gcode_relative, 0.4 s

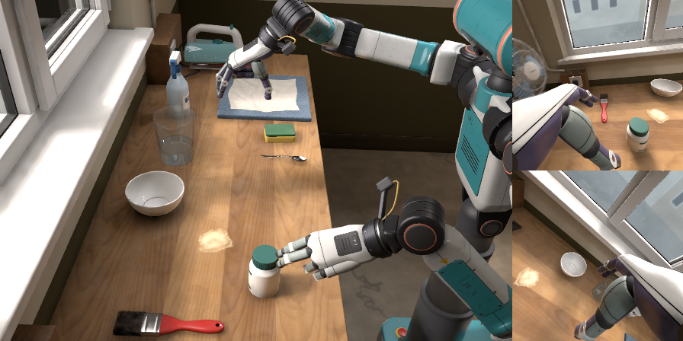R 619 -85 316, 0 0 -100, 100 0 0, 93, tips 15 -10 122, 24 103 119, 6 105 123, -9 32 78, -18 32 71. L 480 345 224, 29 -47 -84, -93 -35 -12, 93, tips 15 10 122, 23 -103 119, 6 -105 123, -9 -31 79, -18 -32 71. Camera 584 1006 897, 0 -80 -59, -100 -2 3

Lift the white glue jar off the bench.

T1 G91 G1 X0.0 Y0.1 Z0.0
T2 G91 G1 X4.4 Y-18.5 Z-55.6 A-13.8 B-4.3 C8.6 S93.1
